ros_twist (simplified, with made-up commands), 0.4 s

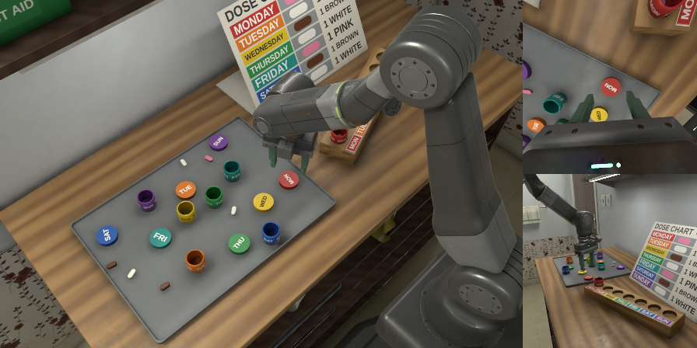R 529 31 913, 0 0 -100, -87 -50 0, 60. Base. Camera 45 540 1856, 44 -39 -81, -68 -74 -2

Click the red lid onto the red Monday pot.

twist: {linear: {x: -0.003, y: -0.002, z: -0.054}, angular: {x: 0.00, y: 0.00, z: 0.00}}
gripper: {position: 0.060}
cmd_vel: {linear: {x: 0.000, y: 0.000}, angular: {z: 0.000}}
